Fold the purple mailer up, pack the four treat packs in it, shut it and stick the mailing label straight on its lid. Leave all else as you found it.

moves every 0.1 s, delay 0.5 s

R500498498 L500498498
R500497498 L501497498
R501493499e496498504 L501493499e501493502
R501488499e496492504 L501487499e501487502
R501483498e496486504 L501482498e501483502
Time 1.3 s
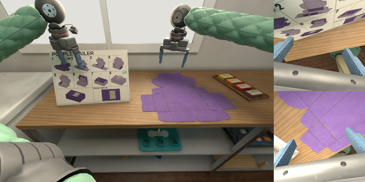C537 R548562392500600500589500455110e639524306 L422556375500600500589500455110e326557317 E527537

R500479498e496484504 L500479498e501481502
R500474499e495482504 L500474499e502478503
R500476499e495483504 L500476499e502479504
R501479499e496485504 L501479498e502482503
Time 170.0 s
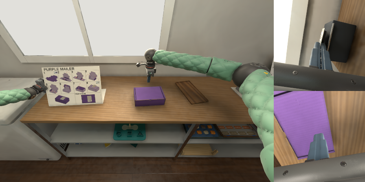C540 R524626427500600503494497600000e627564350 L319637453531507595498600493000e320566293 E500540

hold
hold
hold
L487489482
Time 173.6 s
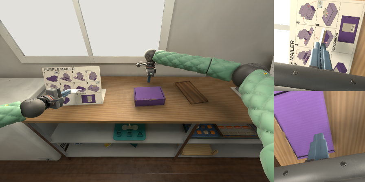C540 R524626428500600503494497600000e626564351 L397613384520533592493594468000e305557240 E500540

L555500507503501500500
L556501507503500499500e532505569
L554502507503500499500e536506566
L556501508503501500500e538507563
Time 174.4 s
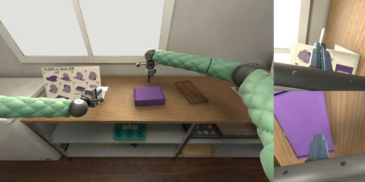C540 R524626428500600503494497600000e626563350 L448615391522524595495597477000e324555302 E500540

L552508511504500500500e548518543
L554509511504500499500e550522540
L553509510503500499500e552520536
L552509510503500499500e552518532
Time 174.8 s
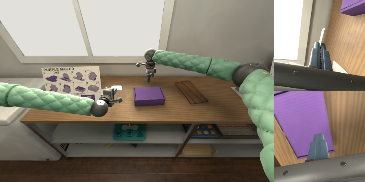C540 R524626428500600503494497600000e626564350 L468617395522520595496598480000e338559321 E500540

L553509511504500499500e553519529
L552509511504501499500e552521524
L550511510504501500500e551519521
L541520507503500500500e544522515
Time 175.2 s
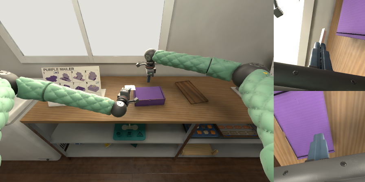C540 R524626427500600503494498600000e625564350 L494622400523515596497599486000e364568343 E500540

L529526503e534525508
L515518501501500499500e519518503
hold
hold
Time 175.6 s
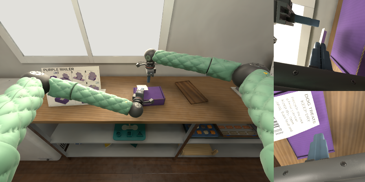C540 R524626427500600503494497600000e625564350 L517627406523509597498600492000e387576354 E500540

hold
hold
hold
L499499499
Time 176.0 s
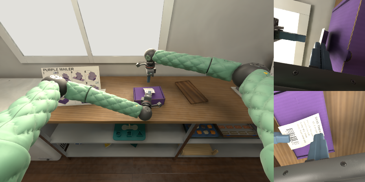C540 R523626427500600503494497600000e625563350 L525635407523507597499600494000e396583356 E500540

L497498498
L497498498
hold
hold
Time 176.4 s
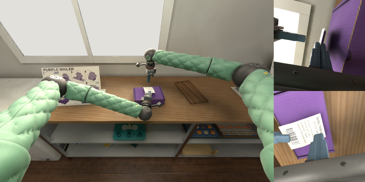C540 R524626427500600503494497600000e625564350 L525635407523507597499600493000e396583356 E500540

L500505499
R499501499 L500511499500501500500
R499514498 L499513498
R498529498500499500500 L499512498e504506500
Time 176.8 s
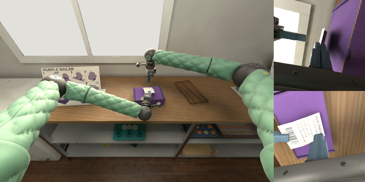C540 R524626427500600503494497600000e625564350 L524635407523507597499600493000e395583356 E500540

R498536498 Le504503501
R498535497500499500500 L500500499
R498527497
R499517498
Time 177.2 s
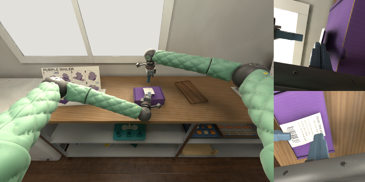C540 R523627427500600503494497600000e625564350 L524638407524507597498600493000e395585356 E500540

R499508499 L499498499
L499499499500500500510
L499499498500500501509
hold
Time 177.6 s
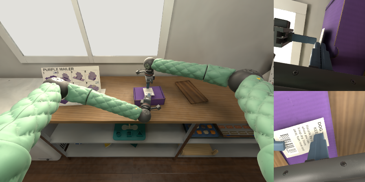C540 R523644426500600502492498600000e623572349 L525641407524507597498600493000e396586356 E500540

hold
L500498496500500500500
L501496477
L503495458499500500500e502509498
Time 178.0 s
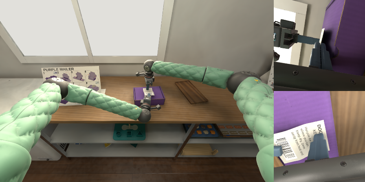C540 R523645427499600503492497600000e623573350 L525641407524507597498600493008e396586356 E500540

L502503460494500501500e503506499
L501513477489499502500
L500523493486499503500
L500527504485500504500
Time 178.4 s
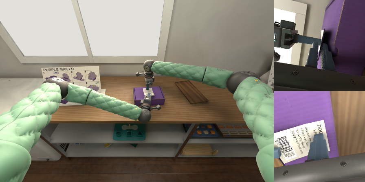C540 R523645427500600502492498600000e623573350 L525641406524507597498600493008e396586356 E500540

L499520508486500503500e499496501
R500503497 L498509507489500502500
R501503485e500502500 L499502503494500502500
R502504472
